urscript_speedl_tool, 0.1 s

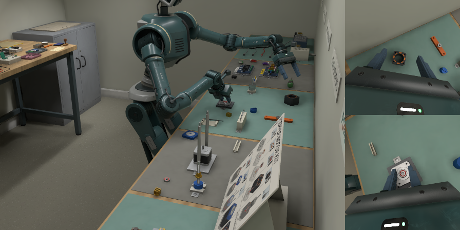R 269 680 1777, 39 74 55, 82 -1 -57, 31. L 606 566 1817, 34 73 -59, -86 0 -50, 80. Base. Camera 714, 0 40 92, 100 0 0

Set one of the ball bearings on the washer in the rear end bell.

speedl(in_tool([0.020, -0.002, -0.023, 0.00, 0.00, 0.00]), a=5) # right
rq_move(184) # right
speedl(in_tool([0.000, 0.000, 0.000, 0.00, 0.00, 0.00]), a=5) # left
rq_move(70) # left
set_base([0.000, 0.000, 0.00])
